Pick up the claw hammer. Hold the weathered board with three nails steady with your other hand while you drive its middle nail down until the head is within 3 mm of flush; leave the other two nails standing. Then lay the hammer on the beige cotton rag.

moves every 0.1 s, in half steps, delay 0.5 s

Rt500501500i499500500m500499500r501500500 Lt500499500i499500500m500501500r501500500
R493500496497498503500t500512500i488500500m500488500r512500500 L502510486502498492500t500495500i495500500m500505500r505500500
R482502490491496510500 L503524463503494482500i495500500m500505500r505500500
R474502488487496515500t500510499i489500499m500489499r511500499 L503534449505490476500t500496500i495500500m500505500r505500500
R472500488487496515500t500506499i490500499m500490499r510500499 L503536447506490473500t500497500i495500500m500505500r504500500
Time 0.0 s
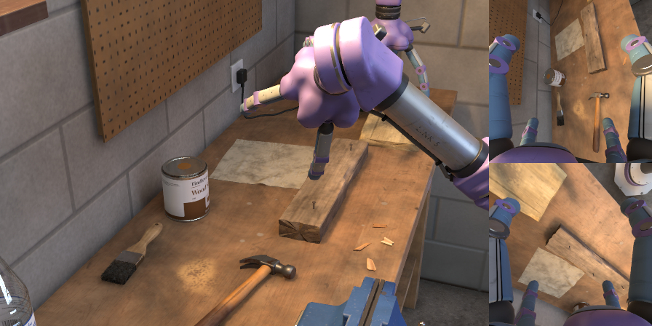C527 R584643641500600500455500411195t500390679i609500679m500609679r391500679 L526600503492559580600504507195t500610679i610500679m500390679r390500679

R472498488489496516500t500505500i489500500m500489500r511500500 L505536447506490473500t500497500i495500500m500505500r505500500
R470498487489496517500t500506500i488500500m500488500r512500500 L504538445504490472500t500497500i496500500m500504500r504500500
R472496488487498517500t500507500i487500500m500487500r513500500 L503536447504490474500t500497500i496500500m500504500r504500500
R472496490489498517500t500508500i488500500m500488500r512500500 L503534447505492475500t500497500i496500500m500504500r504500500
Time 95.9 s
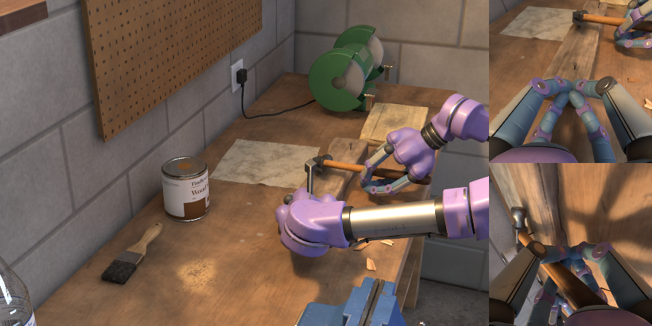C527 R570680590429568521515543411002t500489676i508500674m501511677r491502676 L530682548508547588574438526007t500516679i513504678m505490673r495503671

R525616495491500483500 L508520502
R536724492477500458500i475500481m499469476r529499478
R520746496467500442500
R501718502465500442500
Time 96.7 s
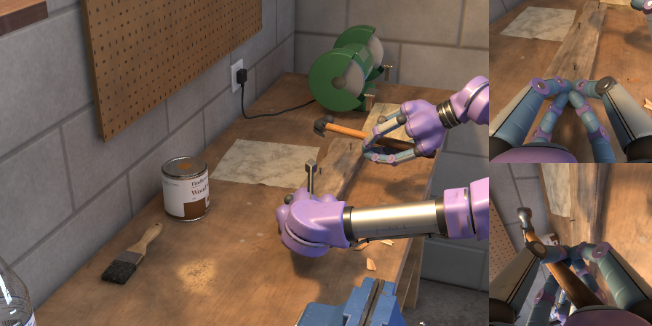C527 R569669589423559524511549414002t500489676i508500674m501511677r491501676 L530682548508547588574438526007t500516679i513503678m505490673r495503671

R476344512521500533500
R469354512518500530500
R486430506509502517500
R518582495493502489500
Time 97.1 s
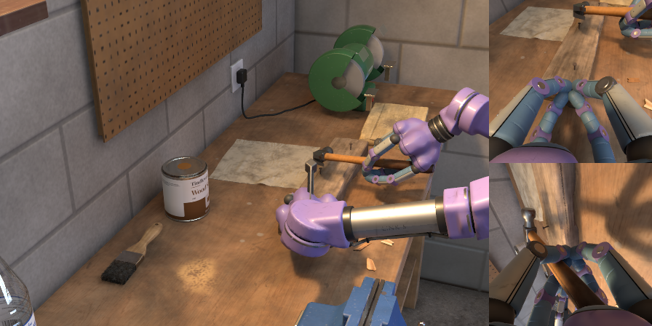C527 R569670589424561523511548413002t500489677i508500674m501511677r491502676 L530682548508547588574438526007t500516679i513503678m505490673r495502671

R536708490478500462500
R525746495468500445500
R504736501464500437500m499468476
R499594502485500473500
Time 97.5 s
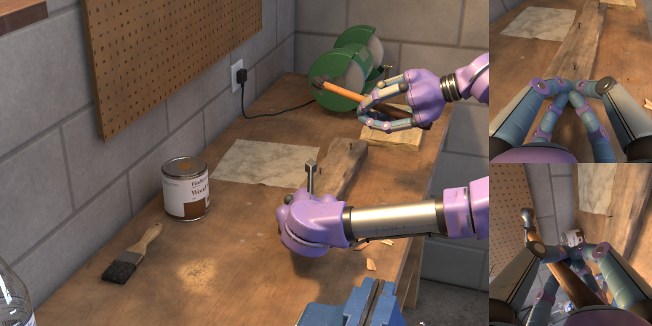C527 R564637591412538530499560420002t500489677i508500674m501511677r491502676 L530682548508547588574438526007t500516679i513503678m505490673r495503671

R504404501517498528500
R507316496530498553500 Lr490495506
R502370499522500538500 L508518502
hold
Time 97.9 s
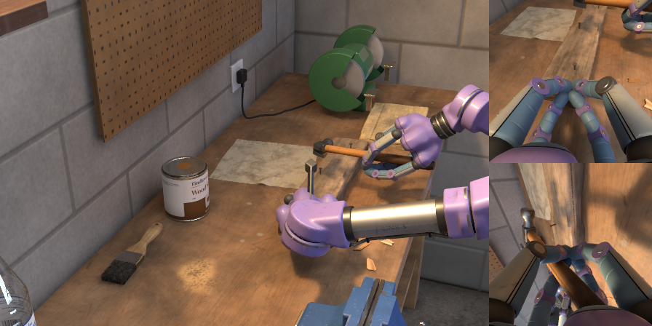C527 R569680589429568521515543411002t500489677i508500674m501511677r491502676 L530682548508547588574438526007t500516679i513503678m505490673r495503671

L506520502
R499496502
L508520502
hold
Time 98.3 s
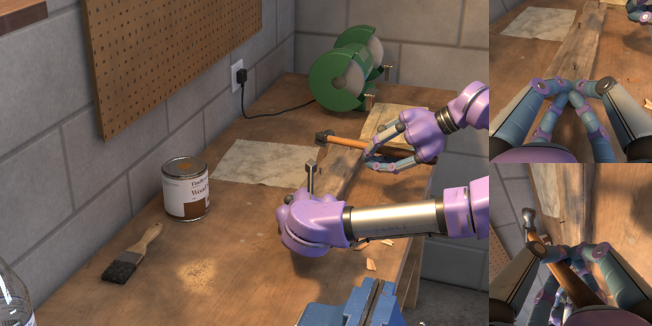C527 R570664589420555525509551415002t500489677i508500674m501511677r491502676 L530682548508547588574438526007t500516679i513503678m505490673r495502671

hold
hold
hold
hold
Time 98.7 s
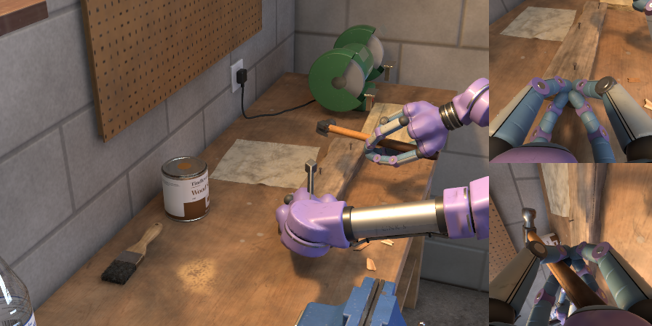C527 R570662589420553526507553415002t500489677i508500674m501511677r491502676 L530682548508547588574438526007t500516679i513503678m505490673r495503671

hold
hold
hold
Li498499499
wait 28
R485436500511500514500
R473372498518500524500
R468340497521500529500
R473372498518502524500
R497514495504502501500
R522668488487500475500
R523742492474500453500 L508520502
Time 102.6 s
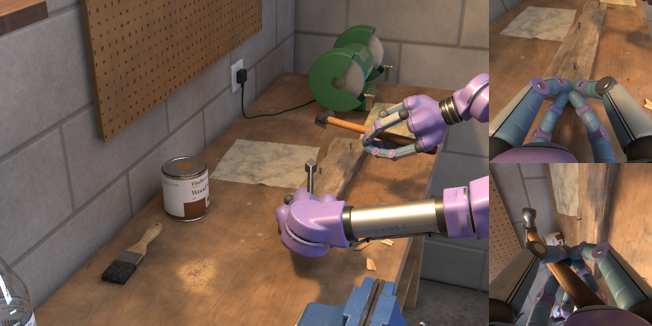C527 R567653589417548528505556418002t500489676i508500674m501511677r491502676 L530682548508547588574438526007t500516679i513504678m505490673r495503671

R507738498466500440500
R496710505464500439500
R500558506491500483500
R504382499521500533500
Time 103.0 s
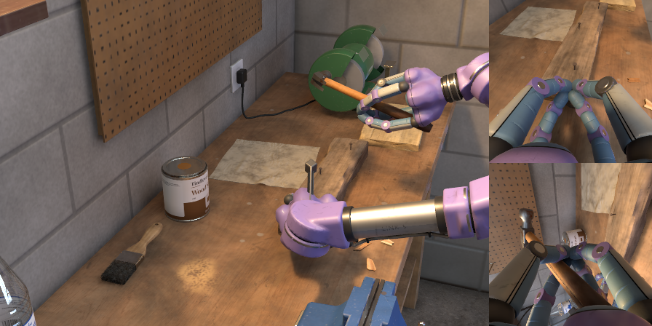C527 R564638588413539532499562422002t500489677i508500674m501511677r491502676 L530682548508547588574438526007t500516679i513504678m505490673r495503671

R504292495534500560500m499469476
R494302505530500553500
R485334510522500538500
R478352512516500530500
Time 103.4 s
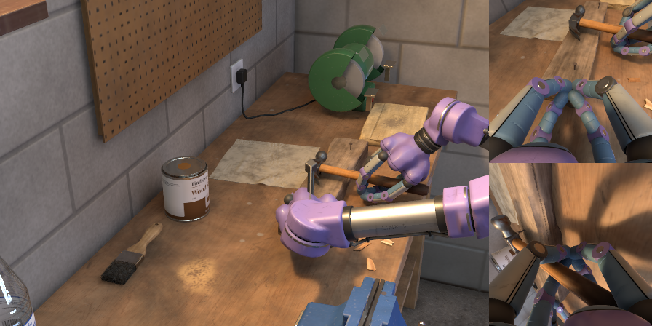C527 R567691587438576518520538410002t500489677i508500674m501510677r492501676 L530682548508547588574438526007t500516679i513504678m505490673r495503671

R483382509513502525500
R504520501500502500500
R524672490485500473500
R521744492472500452500
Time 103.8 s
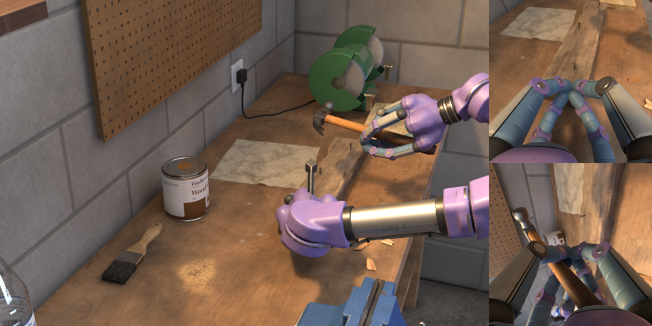C527 R566651587417547530504559419002t500489676i508500674m501511677r491502676 L530682548508547588574438526007t500516679i513504678m505490673r495502671

R507738498466500440500r529497477
R497708503466500440500
R501556504491500483500
R504382499519498535500i474500480r529499478
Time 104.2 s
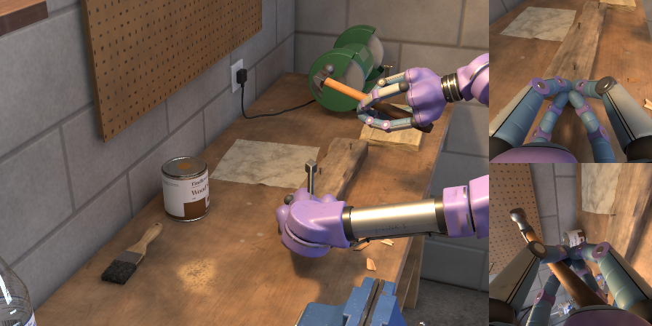C527 R565644588415542532501561421002t500489676i508500674m501511677r491502676 L530682548508547588574438526007t500516679i513504678m505490673r495502671

R504290495534498560500m499468475
R493298504530500553500
R485334510522502538500
R477352514516502530500
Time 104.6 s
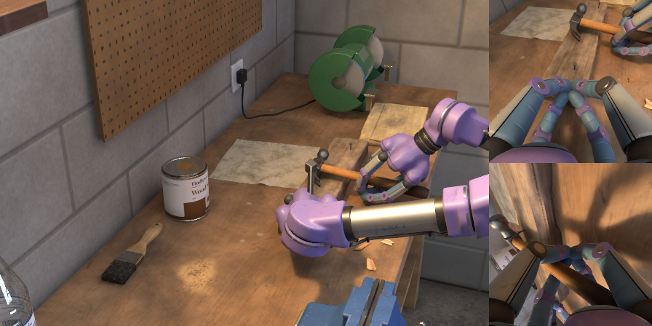C527 R567691587438576519520538410002t500489676i508500674m501510677r492501675 L530682548508547588574438526007t500516679i513504678m505490673r495503671

R483382509513500525500
R502520501500500500500
R524672490485500473500
R522742490472500452500
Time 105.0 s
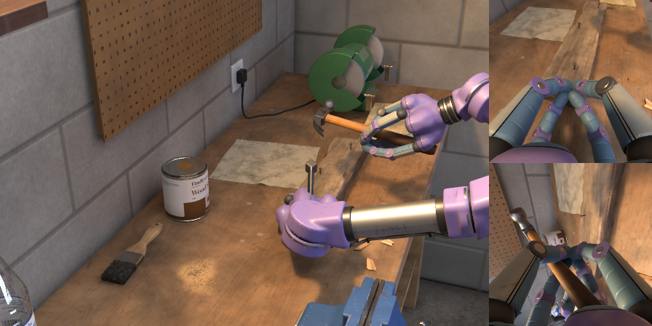C527 R567656587418550529506557418002t500489676i508500674m501511677r491502676 L530682548508547588574438526007t500516679i513504678m505490673r495502671

R509740498466500440500
R498710506466500438500
R499554504491500483500
R502380499519500535500m499468476
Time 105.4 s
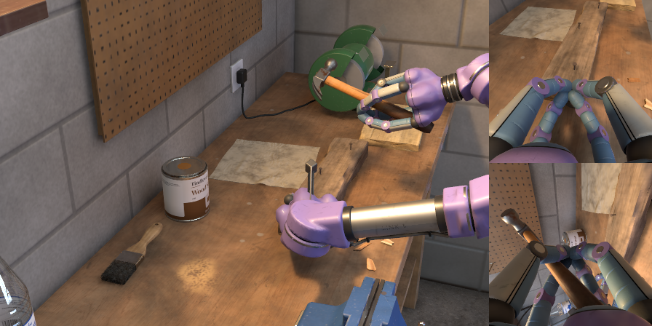C527 R565644588415542531501561421002t500489676i508500674m501511677r492501676 L530682548508547588574438526007t500516679i513504678m505490673r495502671

R504288493534500560500 Li497499499
R495298503532500553500m499468475
R486332513524500538500
R477350514518500530500 Li497499498
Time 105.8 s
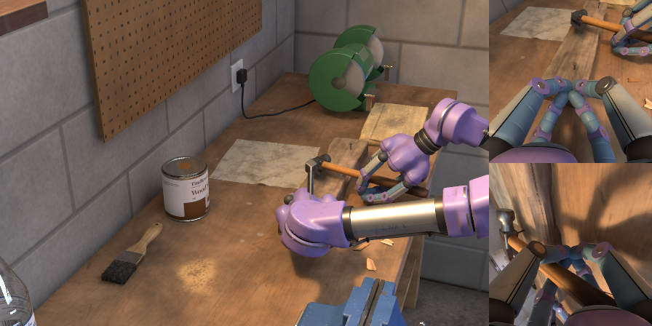C527 R567691587438577518521538410002t500489677i508499674m501510677r492501676 L530682548508547588574438526007t500516679i513504678m505490673r495503671

R483380509512500524500
R504520499498500499500
R523672492485500473500
R521742492472500452500
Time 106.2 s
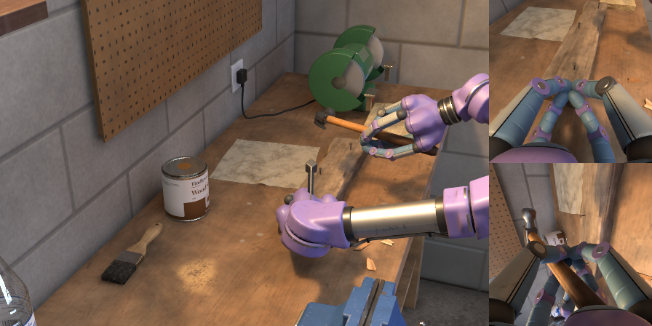C527 R566652587417547530504559419002t500489677i508500674m501511677r491502676 L530682548508547588574438526007t500516679i513504678m505490673r495502671

R507736498466500440500 Lr489496506
R498708506466500440500
R499554502491500483500
R504380499521500535500 L508520502
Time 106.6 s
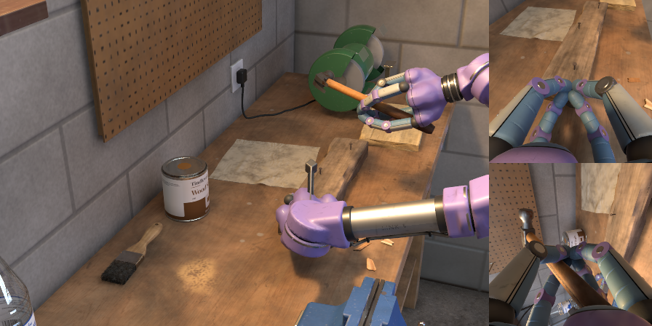C527 R565644588415542531502561421002t500489677i508500674m501511677r491502676 L530682548508547588574438526007t500516679i513504678m505490673r495502670

R506298493535500558500
R504360501525500543500
R501446502
hold
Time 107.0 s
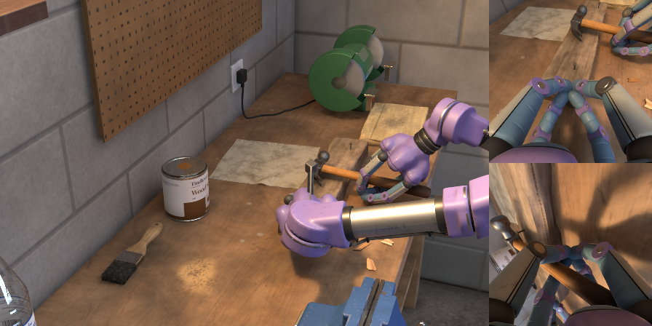C527 R567691587438577518521538410002t500489677i508499674m501511677r492501676 L530682548508547588574438526007t500516679i513504678m506490673r495503670

R499498502
hold
R499498502
hold
